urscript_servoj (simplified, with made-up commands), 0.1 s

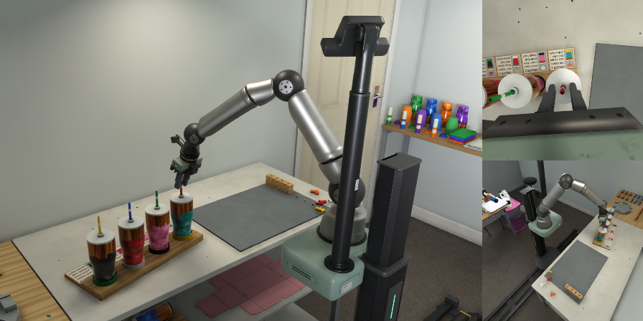R joints -19 30 16 99 -26 36 40, 564 283 247, 33 6 -94, 17 -99 0, 26. Torso joints 586. Base. Camera -760 1164 986, 69 -61 -38, -66 -76 2
servoj([-0.3301, 0.5256, 0.2772, 1.7246, -0.4498, 0.6328, 0.7061])
rq_move(195)
set_torso([0.586])
set_base([0.000, 0.000, 0.0000])

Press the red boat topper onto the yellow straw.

servoj([-0.3088, 0.4872, 0.2983, 1.7048, -0.4187, 0.6877, 0.6686])
